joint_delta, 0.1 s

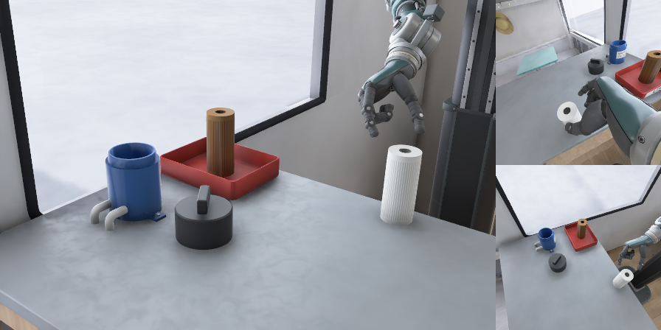R joints -42 12 -24 126 -42 -32 103, 314 -30 973, 48 59 -65, 77 -64 0, 45, tips 15 6 124, 15 88 126, 6 43 74, -10 40 66, -21 39 59. Torso joints 904. Base. Camera 1200 313 1298, -74 -54 -40, -60 80 2

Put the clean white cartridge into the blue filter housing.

R545507468443450491569495t500504500i500497500m500500500r500500500l500500500 T501 B500500500
